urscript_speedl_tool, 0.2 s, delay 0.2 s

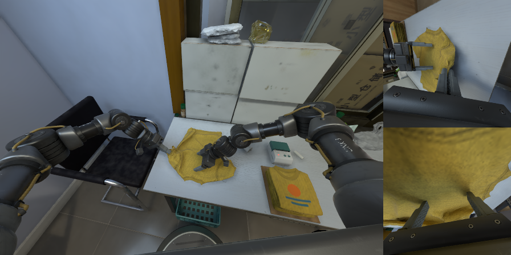R 34 630 359, -56 82 11, -20 0 -98, 90. L -126 573 384, 69 71 -14, -65 70 31, 3. Base. Camera 648, 0 71 70, 100 0 0

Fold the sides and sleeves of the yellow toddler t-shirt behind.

speedl(in_tool([0.000, 0.000, 0.000, 0.00, 0.00, 0.00]), a=5) # right
rq_move(46) # right
speedl(in_tool([0.020, 0.028, -0.006, 0.10, -0.02, 0.00]), a=5) # left
rq_move(252) # left
set_base([0.000, 0.000, 0.00])
